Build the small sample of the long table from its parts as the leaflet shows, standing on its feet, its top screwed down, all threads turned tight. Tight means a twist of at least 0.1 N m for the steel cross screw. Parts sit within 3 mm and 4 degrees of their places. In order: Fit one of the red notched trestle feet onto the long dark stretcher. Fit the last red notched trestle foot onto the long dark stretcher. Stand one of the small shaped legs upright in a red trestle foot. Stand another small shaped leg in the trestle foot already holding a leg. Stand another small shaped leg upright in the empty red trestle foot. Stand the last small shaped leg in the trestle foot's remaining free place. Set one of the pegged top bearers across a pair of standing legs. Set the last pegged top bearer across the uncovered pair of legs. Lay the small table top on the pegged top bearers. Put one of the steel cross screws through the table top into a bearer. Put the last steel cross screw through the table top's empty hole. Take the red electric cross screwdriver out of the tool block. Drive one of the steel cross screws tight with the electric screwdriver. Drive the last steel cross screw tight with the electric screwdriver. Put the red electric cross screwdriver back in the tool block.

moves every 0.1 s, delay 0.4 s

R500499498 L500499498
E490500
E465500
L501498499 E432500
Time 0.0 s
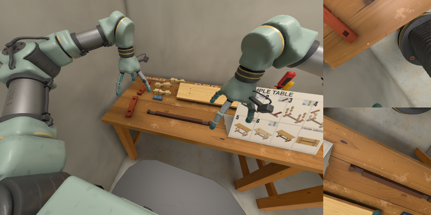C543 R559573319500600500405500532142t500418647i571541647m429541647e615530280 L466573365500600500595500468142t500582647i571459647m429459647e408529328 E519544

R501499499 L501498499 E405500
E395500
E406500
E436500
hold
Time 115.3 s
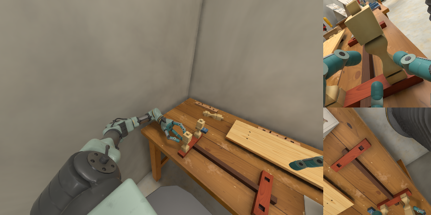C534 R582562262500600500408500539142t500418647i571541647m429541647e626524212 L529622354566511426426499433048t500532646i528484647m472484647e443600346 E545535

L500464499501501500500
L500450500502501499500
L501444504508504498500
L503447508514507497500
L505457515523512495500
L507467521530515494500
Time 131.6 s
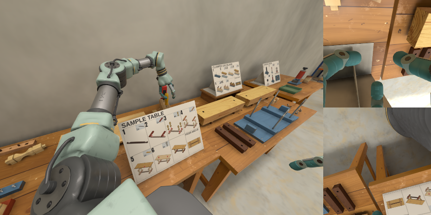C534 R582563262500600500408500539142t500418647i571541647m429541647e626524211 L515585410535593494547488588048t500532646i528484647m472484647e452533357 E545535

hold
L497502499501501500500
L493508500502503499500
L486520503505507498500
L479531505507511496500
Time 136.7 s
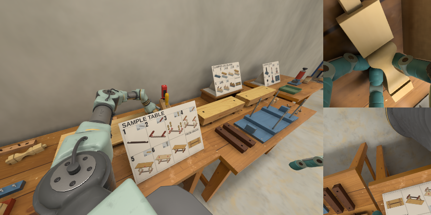C534 R583563263500600500408500539142t500418647i571541647m429541647e626524211 L491640419546589504575459552012t500525645i512494641m503498641e437563356 E545535

L500466498t500492497i494503497
L500461498i494503497m506508494e495481499
L500464498t500488495i491505495m510510491
L501471498t500486494i487507493m513512488
L500482498t500483492i484509490m515513485
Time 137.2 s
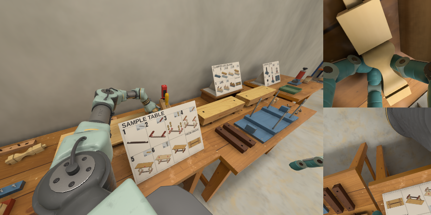C534 R582562262500600500408500539142t500418647i571541647m429541647e626524211 L491634419546589504575459552013t500524645i513493643m502497643e435560355 E545535

L500490499t500481491i482510488m518515482
Lt500479490i479511486m520516480
Lt500478489i478512484m521517478
L500497498t500477489i477512484m522518477
hold
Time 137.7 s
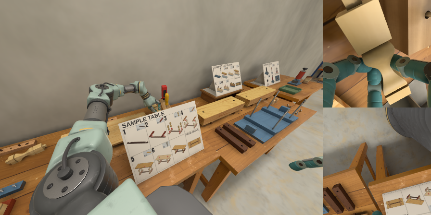C534 R583563262500600500408500539142t500418647i571541647m429541647e626524211 L491625419546589504575459552012t500523645i513493643m503497643e433555355 E545535

hold
L501496497498498500500
L502493496496495499500
L506483491488488499500
L510473486481480498500
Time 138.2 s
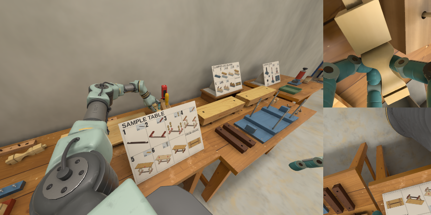C534 R582563262500600500408500539142t500418647i571541647m429541647e626524211 L491624419546589504575459552012t500522645i513494642m503496643e433555355 E545535

L513465483476475498500
L514462481474472498500
L514460480472472499500
L514460480472471500500
L514460480471472501500
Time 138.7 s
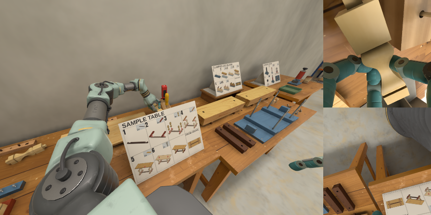C534 R583563262500600500408500539142t500418647i571541647m429541647e626524211 L493618416548588497563468571012t500522645i513494642m503496643e434553355 E545535

L514461480471473501500
L513465481473475501500
L511469483477479502500
L508476487483484502500
L506483491488489501500
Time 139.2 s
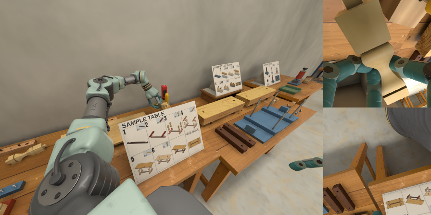C534 R582563262500600500408500539142t500418647i571541647m429541647e626524211 L499603408552584483529502596012t500522645i513494642m503497643e436547355 E545535

L503490494
L502494496496497500500
hold
hold
hold
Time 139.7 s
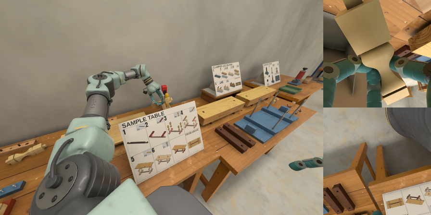C534 R582563262500600500408500539142t500418647i571541647m429541647e626524211 L503594404555580475507525596012t500522645i513494642m503497643e437545355 E545535

hold
B500499505
B500497513
L499498498 B501495523
B501493532
B501491541
